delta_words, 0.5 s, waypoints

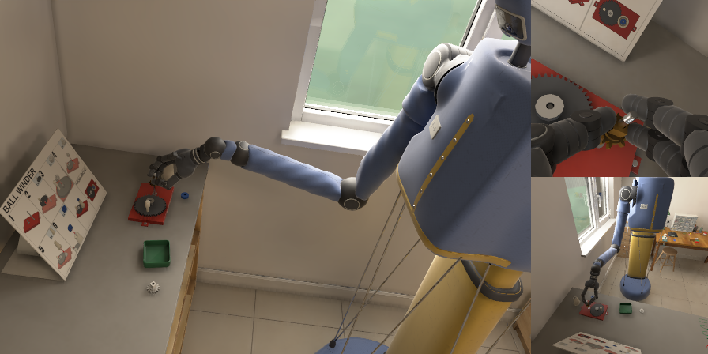R -241 1138 1396, -78 63 3, -26 -36 90, 6, tips 0 -15 175, 15 11 176, -15 16 177. Base. Camera 1237, 9 61 79, 99 -14 0

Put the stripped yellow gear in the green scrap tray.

R left 1 up 63 tipaway 0 close 6t500503500i500499500m500495499 B500500500
